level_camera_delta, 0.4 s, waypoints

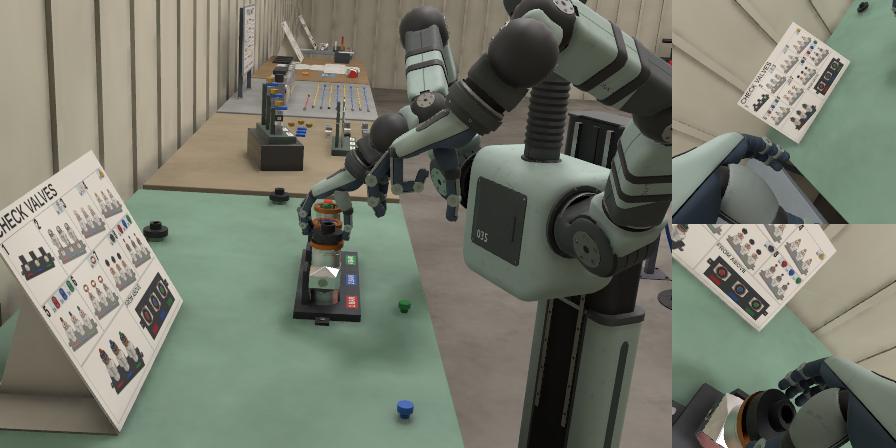R 5 404 1286, 0 100 1, -96 -1 28, 57, tips 13 4 105, 17 74 105, 4 74 105, -10 74 102. L 102 233 846, 1 100 0, 98 -1 -18, 66, tips 13 0 105, 20 -79 106, 5 -78 106, -8 -34 55. Base. Camera 547, 2 29 96, 100 -5 0

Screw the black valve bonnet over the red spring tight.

R501499501500402498501t500499500i500500500m500500500r500500500 L499499503500500500499t500500500i500500500m500500500r500500500 B500500500
